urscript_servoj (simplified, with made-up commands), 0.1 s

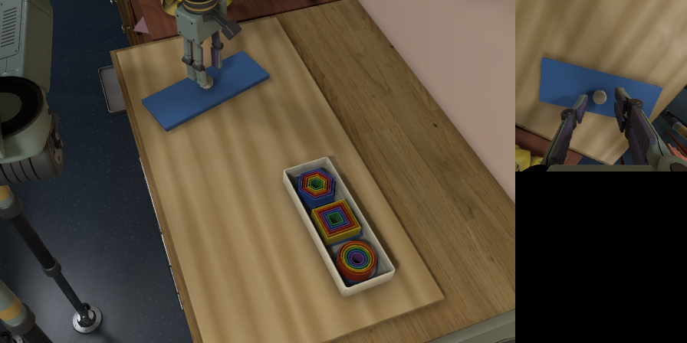R joints -82 107 65 117 63 103 17, 583 124 995, 0 -1 -100, -85 -52 0, 44. Torso joints 605. Base. Camera 402 -672 1727, 21 56 -80, 94 -34 1
servoj([-1.4344, 1.8612, 1.1297, 2.0419, 1.0964, 1.8003, 0.2947])
rq_move(161)
set_torso([0.605])
set_base([0.000, 0.000, 0.0000])

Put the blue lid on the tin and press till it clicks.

servoj([-1.4684, 1.8794, 1.1501, 2.0446, 1.0965, 1.7841, 0.3847])
set_torso([0.604])
set_base([0.000, 0.000, 0.0001])
